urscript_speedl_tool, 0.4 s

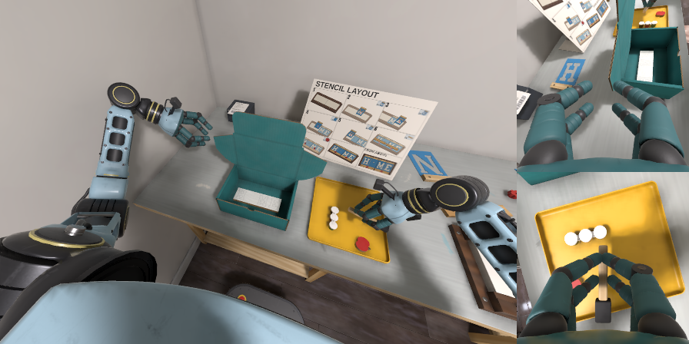R 326 497 237, -36 91 23, 55 0 84, 0, tips 19 -8 131, 19 5 131, -19 14 131, -19 -13 131. L -179 369 456, 79 61 10, -5 22 -97, 27, tips 19 22 131, 19 -22 131, -19 -22 131, -19 22 131. Base. Camera 567, 0 78 63, 100 0 0

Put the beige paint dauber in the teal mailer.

speedl(in_tool([0.048, -0.019, -0.008, -0.10, 0.00, 0.22]), a=5) # right
rq_move(255) # right
set_thumb([0.000, 0.000, 0.000]) # right
set_index([0.000, 0.000, 0.000]) # right
set_middle([0.000, 0.000, 0.000]) # right
set_ring([0.000, 0.000, 0.000]) # right
speedl(in_tool([0.000, 0.000, 0.000, 0.00, 0.00, 0.00]), a=5) # left
rq_move(192) # left
set_thumb([0.000, 0.000, 0.000]) # left
set_index([0.000, 0.000, 0.000]) # left
set_middle([0.000, 0.000, 0.000]) # left
set_ring([0.000, 0.000, 0.000]) # left
set_base([0.000, 0.000, 0.000])
